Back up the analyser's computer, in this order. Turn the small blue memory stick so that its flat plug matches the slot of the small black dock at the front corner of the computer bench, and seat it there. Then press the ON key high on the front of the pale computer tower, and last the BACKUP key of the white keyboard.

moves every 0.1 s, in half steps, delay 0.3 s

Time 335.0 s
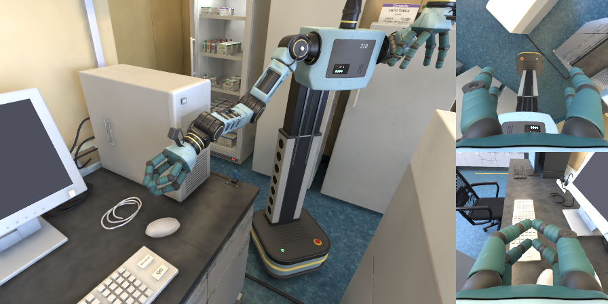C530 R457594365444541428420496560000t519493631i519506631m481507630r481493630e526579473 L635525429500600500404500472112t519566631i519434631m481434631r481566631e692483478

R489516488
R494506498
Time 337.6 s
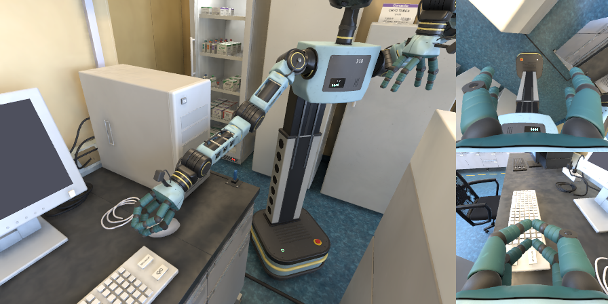C530 R451618357445541427420500560000t519494631i519507630m481506631r481493630e524582460 L635541429500600501404500472112t519566631i519434631m481434631r481566631e693497478

R503546503e501546496 L502548504e497552497
R503546503e500548497 L503548503e497552497
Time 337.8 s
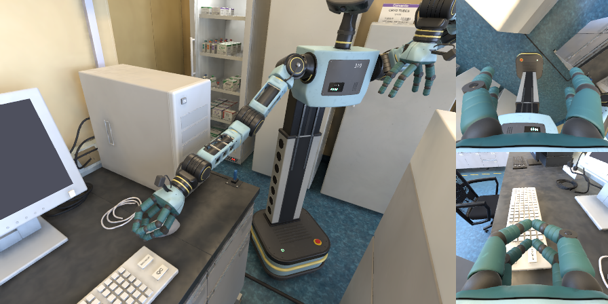C530 R451622357445541427420500560000t519494631i519507630m481506631r481493630e524586460 L635546429500600501404500472112t519566631i519434631m481434631r481566631e693502478

R503542503m500497498e500550497 L503544503e496552499
R502532504e497548500 L503534503e492546501
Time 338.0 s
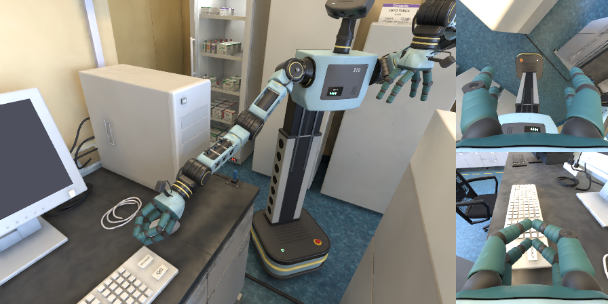C530 R451627357445541427420500560000t519494631i519507630m481506631r481493630e524591460 L635550429500600501404500472112t519566631i519434631m481434631r481566631e693506478

Re497530500 Le493530499
hold
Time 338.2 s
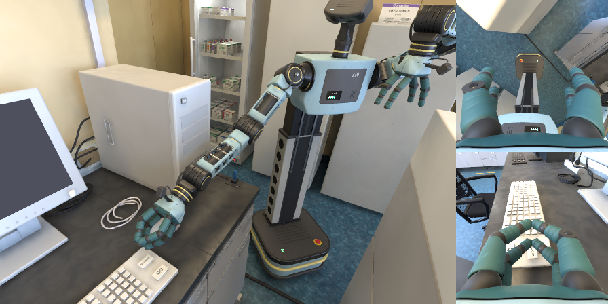C530 R451631357445541427420500560000t519494631i519507630m481506631r481493630e524595460 L635554429500600501404500472112t519566631i519434631m481434631r481566631e693510478

hold
L502502504
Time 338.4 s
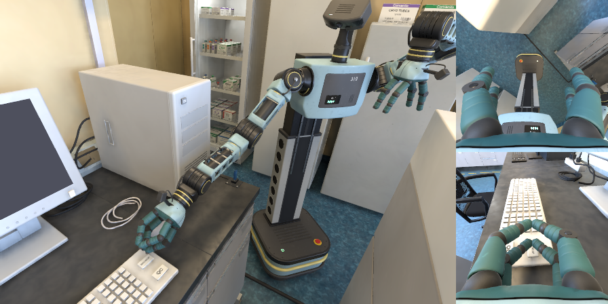C530 R451634357445541427420500560000t519494631i519507630m481506630r481493630e524599460 L635557429500600501404500472112t519566631i519434631m481434631r481566631e692514478

hold
hold
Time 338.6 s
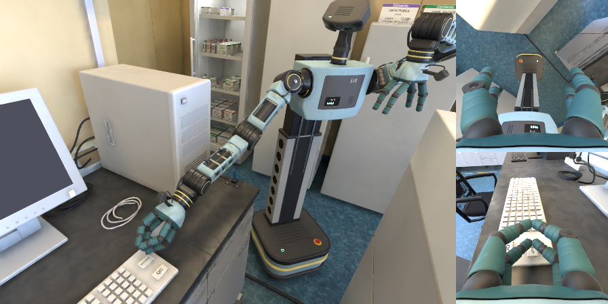C530 R451634357445541427420500560000t519494631i519507630m481507630r481493630e524601460 L635557429500600501404500472112t519566631i519434631m481434631r481566631e692516478

hold
R502510504
R503520505
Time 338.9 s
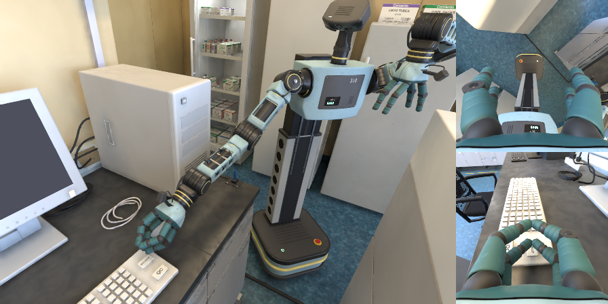C530 R451634357445541427420500560000t519494631i519507630m481507630r481493630e524601460 L635557429500600501404500472112t519566631i519434631m481434631r481566631e692516478

R503530505
R503532505
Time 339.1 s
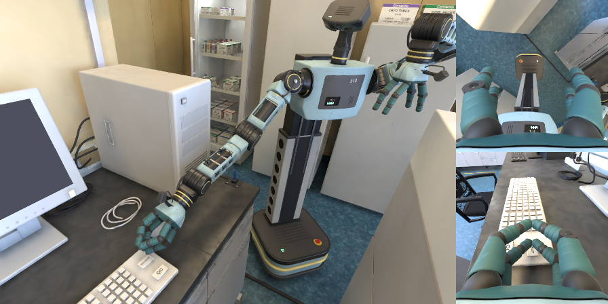C530 R451634357445541427420500560000t519494631i519507630m481507630r481493630e524601460 L635558429500600501404500472112t519566631i519434631m481434631r481566631e692516478

R503526505500502500500
R503520505
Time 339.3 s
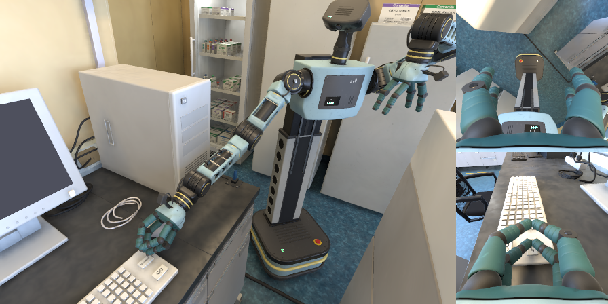C530 R451637357445541427420500560000t519494631i519507630m481507630r481493630e524601460 L635558429500600501404500472112t519566631i519434631m481434631r481566631e692516478

R502514504
R502510504
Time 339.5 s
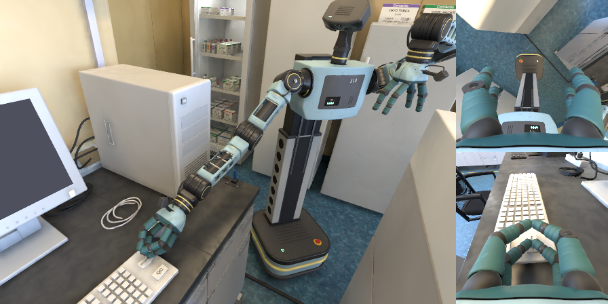C530 R451640357445541427420500560000t519494631i519507630m481507630r481493630e524601459 L635558429500600501404500472112t519566631i519434631m481434631r481566631e692516478

R502506504
hold
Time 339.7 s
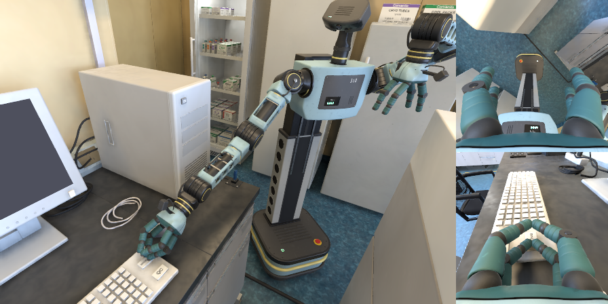C530 R451642357445541427420500561000t519494631i519507630m481507630r481493630e525601458 L635558429500600501404500472112t519566631i519434631m481434631r481566631e692516478

hold
hold
